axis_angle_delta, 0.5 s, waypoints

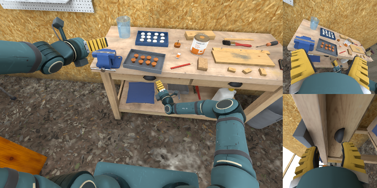R 718 -44 804, 89 45 7, 16 -15 -98, 55. L 535 244 1213, 90 -29 -31, -19 -93 32, 87. Camera 85 8 1502, 61 7 -79, 11 -99 0

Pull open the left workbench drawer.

right position: 4.3 3.7 -3.4; rotation: 0.65 0.59 -0.47 14.2; gripper: 5.4
left position: 0.0 0.0 0.0; gripper: 8.7
